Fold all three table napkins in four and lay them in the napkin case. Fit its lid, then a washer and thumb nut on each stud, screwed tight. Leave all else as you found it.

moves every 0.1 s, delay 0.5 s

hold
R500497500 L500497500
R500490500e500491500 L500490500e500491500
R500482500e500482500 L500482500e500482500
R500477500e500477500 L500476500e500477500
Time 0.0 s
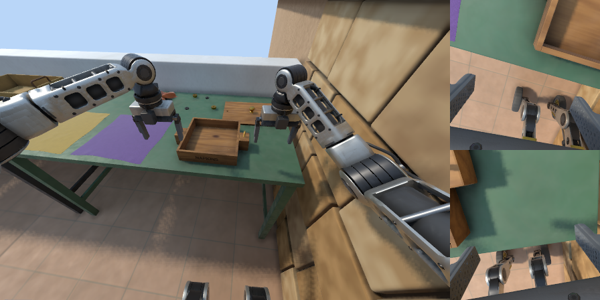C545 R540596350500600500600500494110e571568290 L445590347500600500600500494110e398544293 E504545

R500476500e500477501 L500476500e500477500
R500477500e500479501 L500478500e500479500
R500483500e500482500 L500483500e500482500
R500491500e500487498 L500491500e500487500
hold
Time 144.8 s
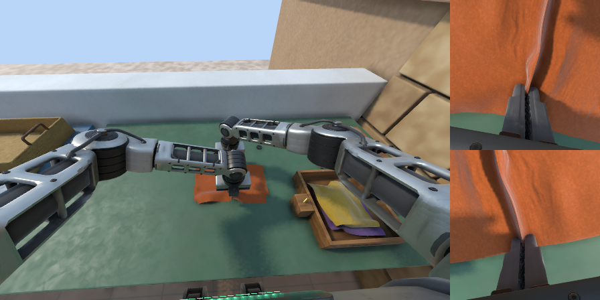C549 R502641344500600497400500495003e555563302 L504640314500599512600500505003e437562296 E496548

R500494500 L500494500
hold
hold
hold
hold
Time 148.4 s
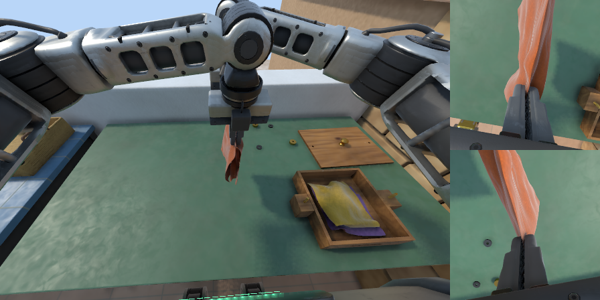C549 R502571344500600497400500495003e562528307 L504571313500599512600500505003e433526300 E496548

hold
hold
hold
B500500501
B498500506
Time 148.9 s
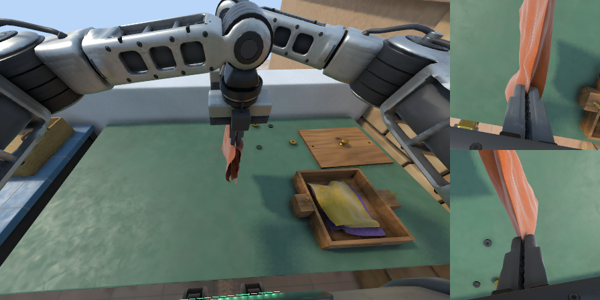C549 R502571344500600497400500495003e562528307 L504571313500599512600500505003e433526300 E496548

B496500515
B494500524
R499500500 L499500500 B492500533
R499500500 L499500500 B490500542
B489499551
B487499557
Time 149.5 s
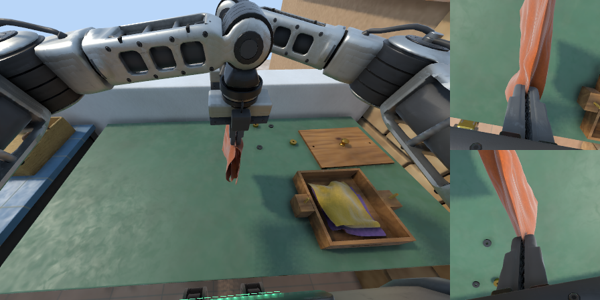C549 R502571344500600497400500495003e561528307 L504571313500599512600500505003e432526299 E496548

R499500500500499500500 L499500500 B485499563
B484499569
L499499500500499500500 B483499574
L500500500 B482499576
B481499578
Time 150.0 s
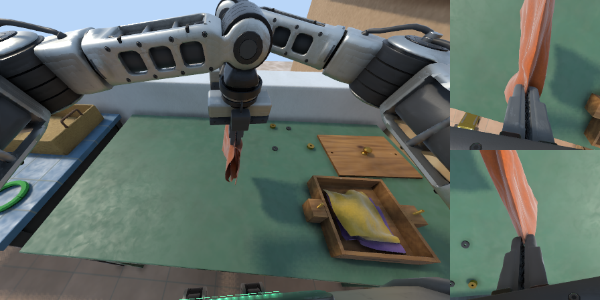C549 R502571344500600497400500495003e560528308 L504571314500599512600500505003e431526298 E496548

R500499500 B481498580
B481498580
R500500500 B482499579
B482499577
B483499573
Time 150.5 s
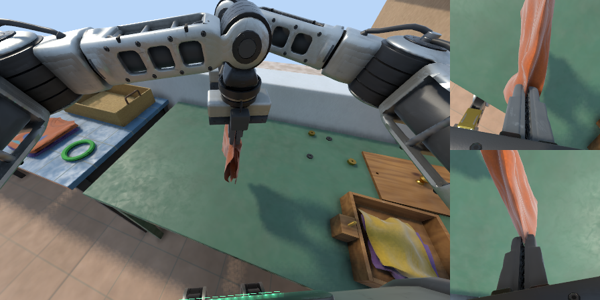C549 R502571344500600497400500494003e559528308 L503571314500599512600500505003e430526297 E496548

B484499569
B485499564
B487499557
R501500500 B488499550
L501500500 B490500543
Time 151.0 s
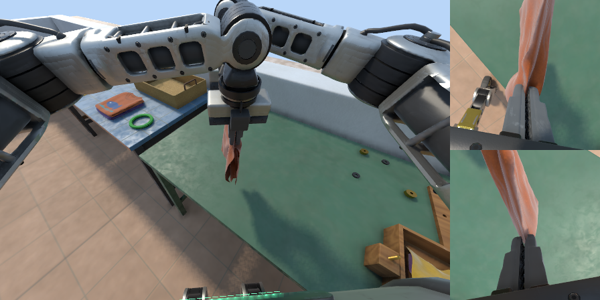C549 R501571344500600497400500494002e559528308 L503571314500599512600500505003e430526297 E496548

B492500534
B494500525
R501500500 L501500501 B496500516
R502500500 L502500500
L501500500 B495500495
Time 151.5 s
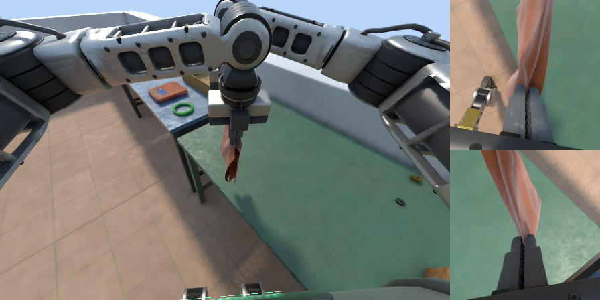C549 R502571344500600497400500494002e560528307 L503571314500599512600500505003e431526299 E496548

B486500483
B475500471
R501498497 L501498497501501500500 B464501459
L501499498 B455502448
R501499499500501500500 L501500499 B448503439
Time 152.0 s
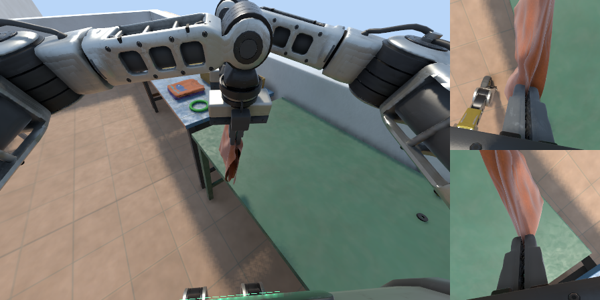C549 R502571344500600497400500494002e563528306 L504571313500599512600500505003e433526300 E496548

L501500499 B442504433
B438504428
R500499499 B436504425
B436505425
R500500500 B438505427
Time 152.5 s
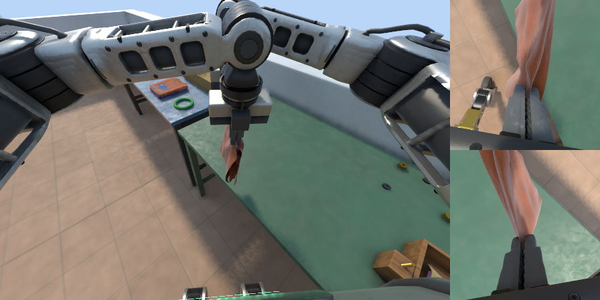C549 R502571344500600497400500494002e565528302 L504571313500599512600500504003e435526298 E496548

B442504431
B448503438
B454502446
L499500501 B463502456
B472501467
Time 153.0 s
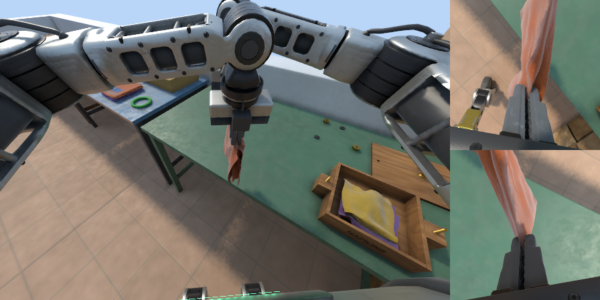C549 R502571344500600497400499495002e565528302 L504571314499599513600500505003e435526298 E496548

R498501502 B483500480
L499501502 B494500491
R498501501 L498501502499500500500 B505500492
B515500482
R501501501 L501500501 B525499469
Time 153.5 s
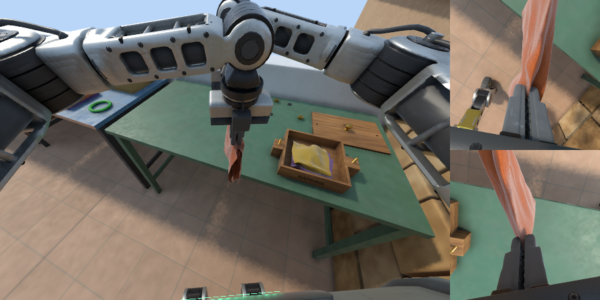C549 R502571344500600497400499495002e562528307 L504571314499599513600500505003e433526301 E496548

B535498456
R502501502 B543498445
L501501501 B549497436
B553497430
B556496427
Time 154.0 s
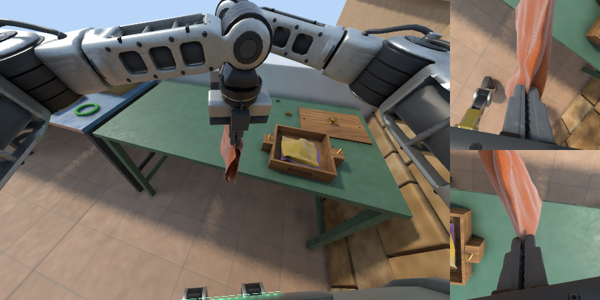C549 R502571344500600497400500495002e564528308 L504571314500599512600500505003e434526303 E496548

R501500500 B557496426
B556496427
B553496431
B548497437
B541498446
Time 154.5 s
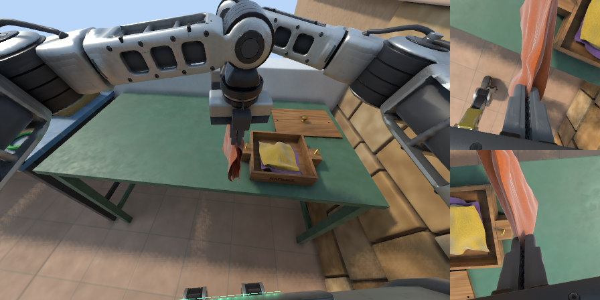C549 R502571344500600497400500495002e565528308 L504571314500599512600500505003e435526305 E496548

B533499456
R499499499 B524499468
B515499481
R499499499 L499499499
hold
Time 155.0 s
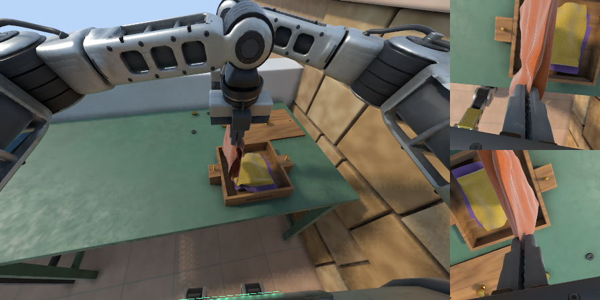C549 R502571344500600497400500495002e564528307 L504571313499599512600500505003e434526303 E496548

hold
hold
R500501501 L500501501
hold
hold
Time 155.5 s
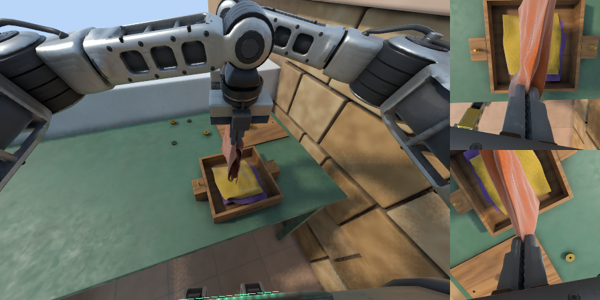C549 R502571344500600497400500495002e562528306 L504571313499599512600500505003e433526300 E496548

hold
hold
hold
hold
hold
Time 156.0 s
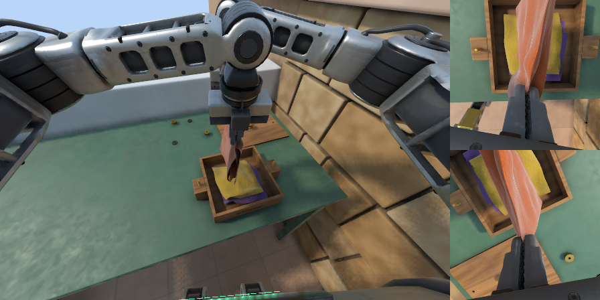C549 R502571344500600497400500495002e562528307 L504571314500599512600500505003e433526300 E496548

hold
hold
hold
hold
hold
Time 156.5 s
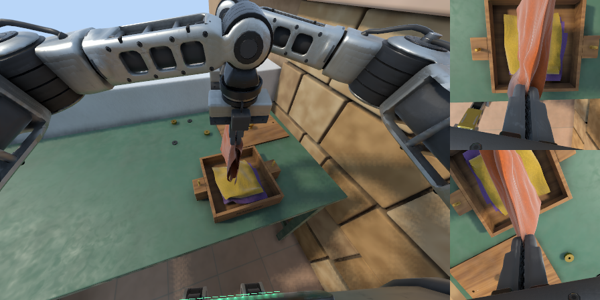C549 R502571344500600497400500495002e562528307 L504571314500599512600500505003e433526300 E496548

hold
hold
hold
hold
hold
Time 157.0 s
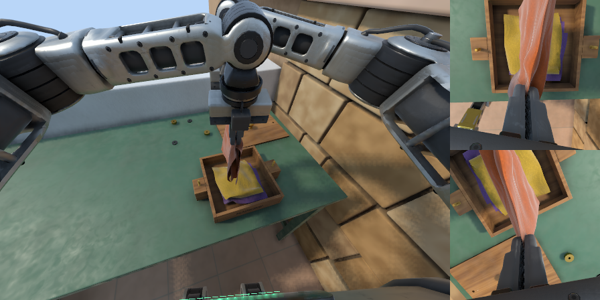C549 R502571344500600497400500495002e562528307 L504571314500599512600500505003e433526300 E496548

R504500496500505500500 L500500499500505500500
R509500490499511501500 L501500497500511500500
R517500482498519501500 L502500493500519500500
R524500474498528501500 L502500491500528500500
R529500469497534502500 L502500489501534499500
R531500466496537502500e544502484 L503500488501537499500
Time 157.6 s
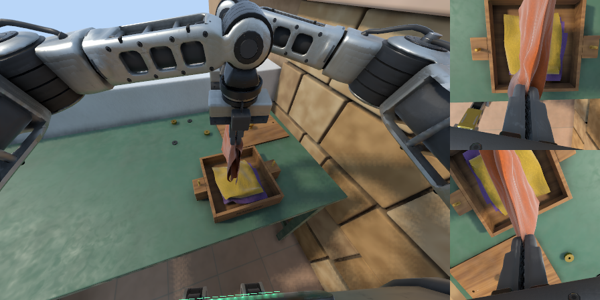C549 R502571344500600497400500496002e563528307 L504571314500599512600500504003e433526300 E496548

R532500465496538502500 L503500488500538500500
R532500465497538502500 L502500487500538500500
R532501466497538502500 L502501487500538500500
R529503468496536502500 L502504488501536500500e497504500
R524512475497529502500 L502513490501528500500e498508500
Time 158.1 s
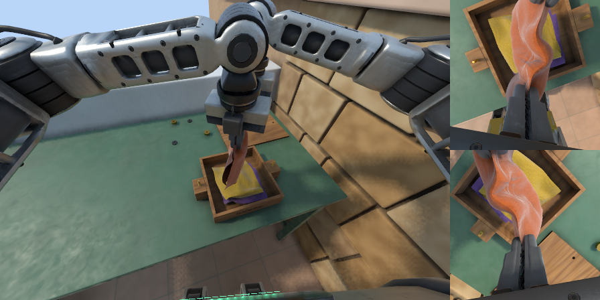C549 R514571331495600495410497543002e583530301 L505571309506599512590499457003e430528300 E496548

R517523483498521501500 L501523493500520500500e497513500
R509535492498511500500 L500534498499512500500
R502541500499504500500 L499542502
R498544507499501500500 L498544507
R496542513499500499500e492514507 L496542513499500499500
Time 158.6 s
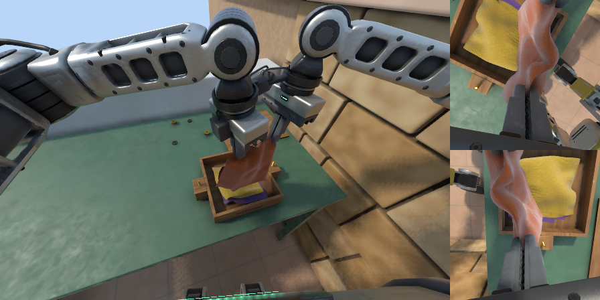C549 R531573313487599496458498591002e604533287 L506573302513599506542500409003e428532300 E496548

R494539521498500499500e486513512 L494539521497500499500
R492536527496500499500e479514517 L492536528496500498500
R491534531495500499500 L491534531496500498500
R490533533496500499500 L490533532495500499500
R490533533496500498500 L490533533495500499500
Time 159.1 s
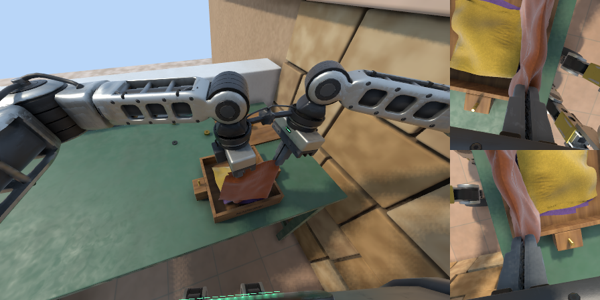C549 R533593312487599495471501596002e606541285 L506593303513599503529499404003e426544299 E496548

R490533533495500498500 L490533532495500498500
R490531531495500498500 L490531531495500498500
R491528528495501498500 L492528528495500498500
R493523523495501499500 L494524523495500498500
R495517517495500499500 L495518517495500498500
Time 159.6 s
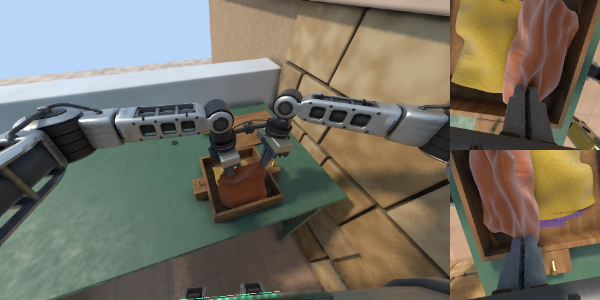C549 R529613328489599487471509595002e591550295 L501613319516599494528490405003e425553297 E496548

R497510511497500499500 L497511510496500499500
R498505506498500499500 L498506505
hold
L500500501500500500500
R500500500 L500500500
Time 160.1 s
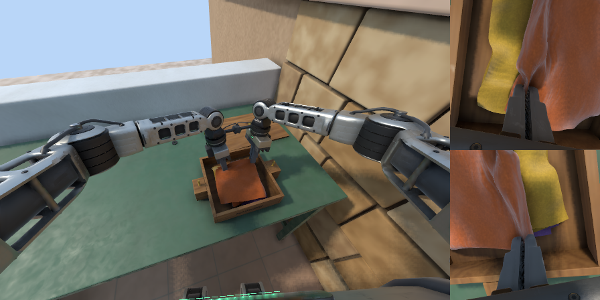C549 R524628342492597476472521594002e571557302 L497628334520597484528478406003e434561296 E496548

hold
hold
R500500500500500500516 L500500500500500500515
hold
hold
